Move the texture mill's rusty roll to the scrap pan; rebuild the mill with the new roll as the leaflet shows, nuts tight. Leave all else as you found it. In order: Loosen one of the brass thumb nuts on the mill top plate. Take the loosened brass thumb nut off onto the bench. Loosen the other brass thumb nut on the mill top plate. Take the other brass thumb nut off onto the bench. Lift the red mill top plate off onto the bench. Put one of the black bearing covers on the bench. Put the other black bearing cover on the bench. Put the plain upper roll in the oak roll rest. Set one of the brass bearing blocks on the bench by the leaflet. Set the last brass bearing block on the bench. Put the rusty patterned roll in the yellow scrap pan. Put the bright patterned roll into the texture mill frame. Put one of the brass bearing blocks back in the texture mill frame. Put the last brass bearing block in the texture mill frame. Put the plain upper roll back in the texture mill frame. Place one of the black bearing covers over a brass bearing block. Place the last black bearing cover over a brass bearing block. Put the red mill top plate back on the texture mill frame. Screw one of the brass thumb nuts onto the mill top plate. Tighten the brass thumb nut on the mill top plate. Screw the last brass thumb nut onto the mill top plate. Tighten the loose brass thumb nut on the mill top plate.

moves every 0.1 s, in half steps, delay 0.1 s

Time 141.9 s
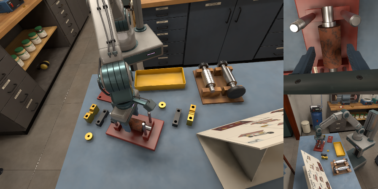C550 R477625319500600500463500407059e462535399

hold
hold
hold
R500500500500500500460
R500500500500500500460
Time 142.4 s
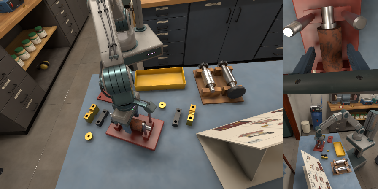C550 R477626319500600500463500407059e462535399

R500500500500500500460
R499500501500500500490
R499500501500500500490
R499500501500500500490
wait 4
R500476500
R500452500
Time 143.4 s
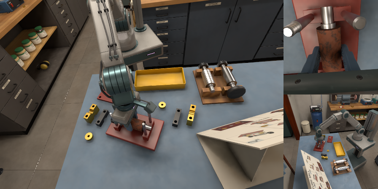C550 R477626319500600500464500407039e462535399

R500426500
R500414503
R500416500
R501420501
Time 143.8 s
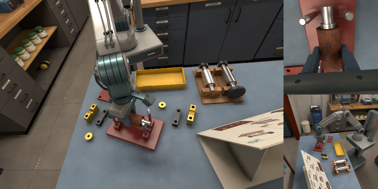C550 R477614319500600500464500407039e461531403

R503424503
R507428513500498500500
R520448542500494500500
R536470575500488500500
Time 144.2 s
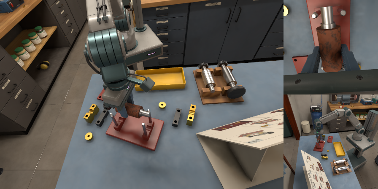C550 R478600320500600500464500407039e462527408

R546494596500484500500
R548506600500484500500
R546516598501484501500
R546518598501484501500
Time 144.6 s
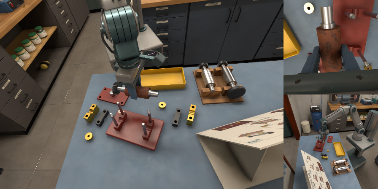C550 R487600339500600500474500403039e463517422

R548518600500484500500
R549518601500484500500
R546516598500484500500
R548520594501484501500
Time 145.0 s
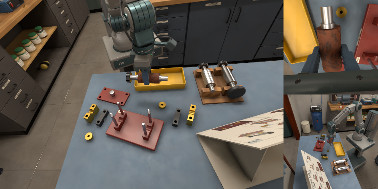C550 R497606359500600500485500401039e465511435

R543524590501484501500
R542530583501486499500
R529534562501490499500
R519536541500494500500
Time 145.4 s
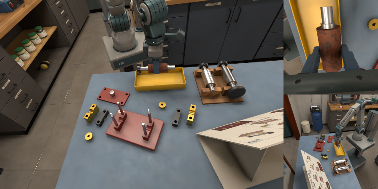C550 R506612376500600500496500400039e467508441

R507522518
R503504508500498500500
hold
hold
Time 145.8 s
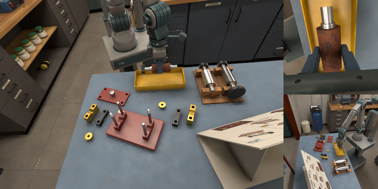C550 R508617380500600500498500400039e467509441

hold
R499516496
R499538493
R499554493501500501500
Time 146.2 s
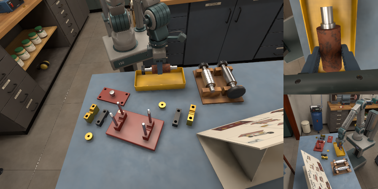C550 R508621379500600500498500400039e468510438

R499550499
R499538501
R499524501
R500514500
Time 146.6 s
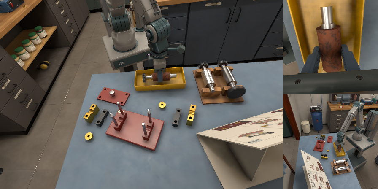C550 R508631379500600500498500400039e470512432

R499510501
hold
R499502501
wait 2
R500494500
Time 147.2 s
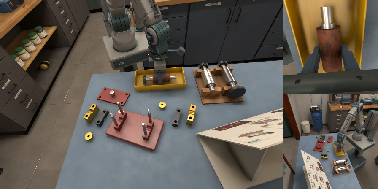C550 R508632379500600500498500400039e470513431

hold
hold
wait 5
R499500501500500500517
hold
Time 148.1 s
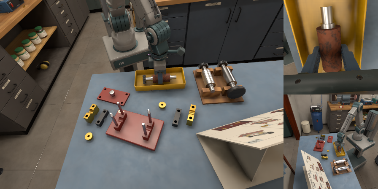C550 R508632379500600500498500400039e470513431

hold
R500500500
hold
hold
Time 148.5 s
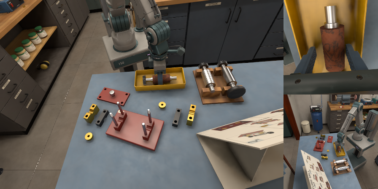C550 R507632379500600500498500400056e470513431

hold
R500480500
R503458500500502500500
R510442498500510500500
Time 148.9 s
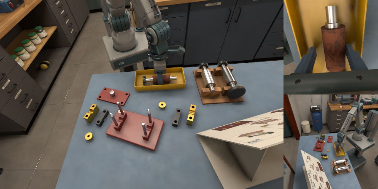C550 R508630379500600500498500400056e469512433

R524442495500522500500
R549454487500544500500
R572468484500562500500
R583478481500572500500
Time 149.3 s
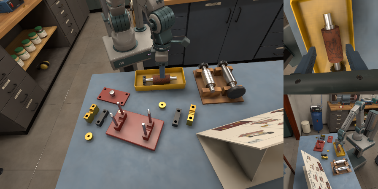C550 R514619377500600500476500403056e472511435

R585482479500574500500
R583484481499576499500
R583488481499576499500
R583488481499576499500
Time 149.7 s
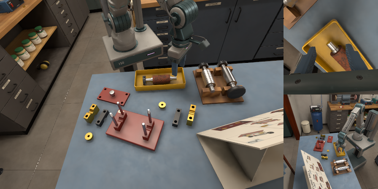C550 R531615373499600500431500428056e482515431

R583488481499574499500
R583486481500574497500
R582486482500572497500
R569488484500562500500
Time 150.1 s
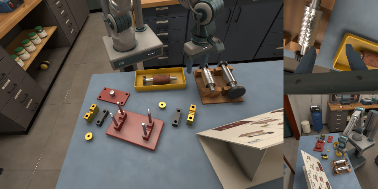C550 R548613370500600500404500472056e493521427

R554492488500546500500
R528496494499526499500
R508498497499510499500
hold
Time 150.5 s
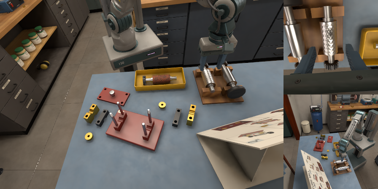C550 R558612368500600500400500500056e498524426

hold
hold
R500522500500500500508
R501548501
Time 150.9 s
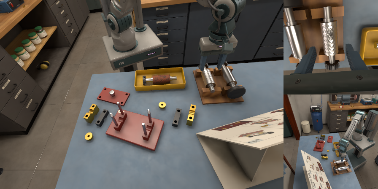C550 R557612368500600500400500500063e498524426

R503566500
R501564501
R500552500
R499540501
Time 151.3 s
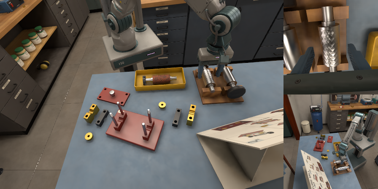C550 R558625368500600500400500500064e501528423

R500520500
hold
hold
R500500500500500500460
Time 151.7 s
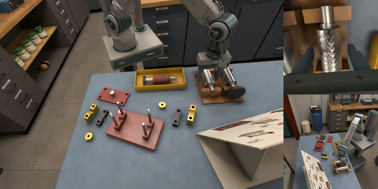C550 R558628368500600500400500500064e502529422

R499500499500500500460
R499500499500500500460
R499500499500500500490
R500500500500500500490
R500500500500500500490
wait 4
R499476499
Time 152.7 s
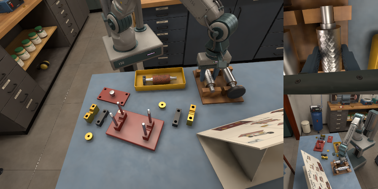C550 R558628368500600500400500500039e502529422

R497452497
R487428490499494499500
R472416483499488499500
R446428470501478499500
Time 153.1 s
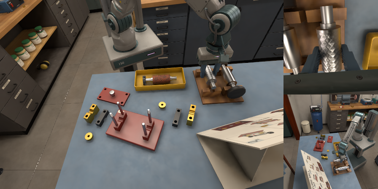C550 R555617366500600500400500496039e498525424

R426444456503470500500
R410460449504464501500
R407464446503462503500
R406470447503462503500
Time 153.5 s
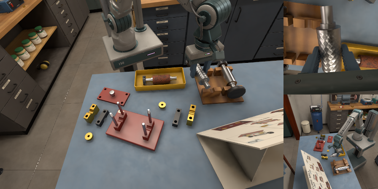C550 R539609356499600502404500472039e488522422

R407470446501460501500
R406470445504460501500
R405468446503460503500
R403470445503462503500
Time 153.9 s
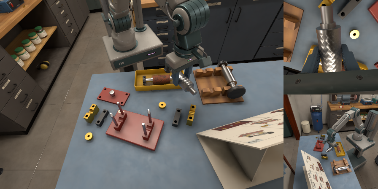C550 R520604345498600504415500447039e480522417

R406470445501460501500
R406470445503460503500
R406472445503460503500
R406472447501462504500
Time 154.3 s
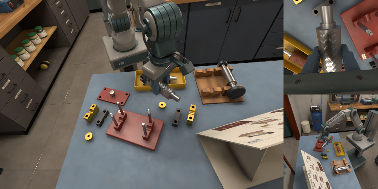C550 R501599334496600505434501425039e472524412

R407472446500462503500
R410478449501462504500
R416488451501464504500
R434506461501472501500
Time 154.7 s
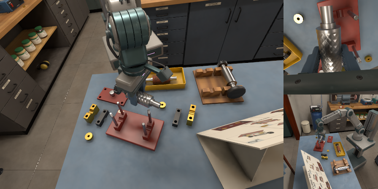C550 R483596323493600504456500410039e466529406

R456516474501482501500
R479514488
R491502497499498501500
hold
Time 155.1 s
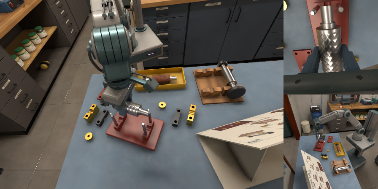C550 R477600319492600504463501407039e463531403

hold
hold
R501514501
R503534503
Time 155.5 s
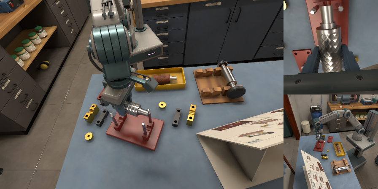C550 R476600319492600503463500407039e463531403

R501552504
R500556503
R499558501
R499558501
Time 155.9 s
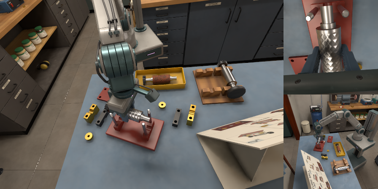C550 R477613319492600503463500407039e463533401

R501554501
R500542503
R500522503
hold
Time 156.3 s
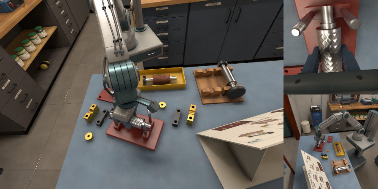C550 R477623319492600503463500407039e463536399

hold
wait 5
R500496500
R500500500
R500502500
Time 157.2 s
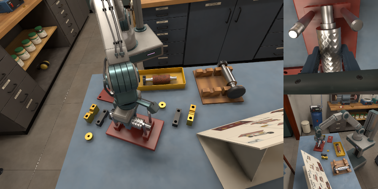C550 R477624319492600503463500407039e463536398

R500500500
R503498500
R504498499
R503498500499500499500
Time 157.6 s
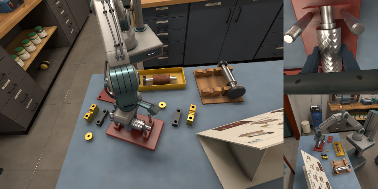C550 R477625319492600503463500407039e464537398

R501498501497500494500
R501500501497500492500
R501500501497500492500
R499502501497500494500
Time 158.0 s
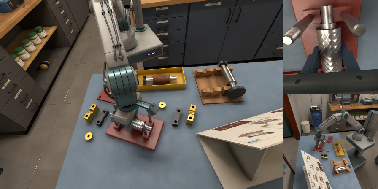C550 R477626319496600502463500407039e461536398

R497504503499500496500
hold
R497500503500498500500
hold
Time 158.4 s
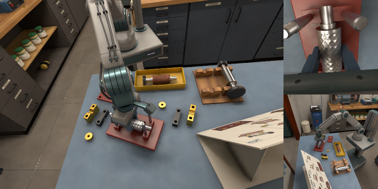C550 R477627319500600500463500407039e460535399

hold
R500494500
hold
hold
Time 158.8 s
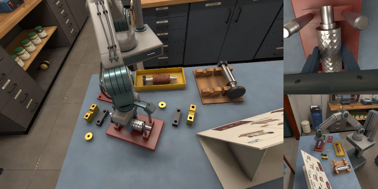C550 R477627319500600500464500407039e460535399

hold
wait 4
R499494501500500500525
R499500501
hold
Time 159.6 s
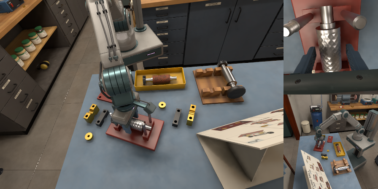C550 R477627319500600500464500407064e460535399

R500506500
hold
hold
hold
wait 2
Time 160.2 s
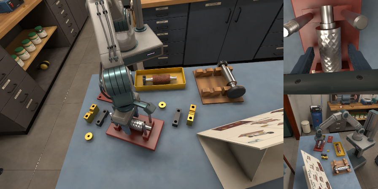C550 R477627319500600500464500407064e460535399

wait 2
R480484509500500500526
R456468519
R425466531
R406478536
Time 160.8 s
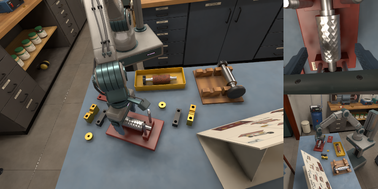C550 R469623322500600500464500407090e456531403

R393490541
R390496544
R389498545
R393500544
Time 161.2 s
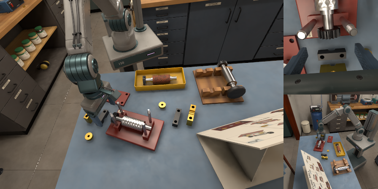C550 R447622331500600500464500407090e447525410

R408498536
R430500529501502501500
R461500515
R486500506
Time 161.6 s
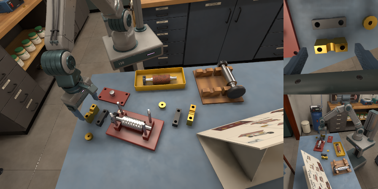C550 R432622337500600500463500407090e441523415

hold
hold
hold
R500526500
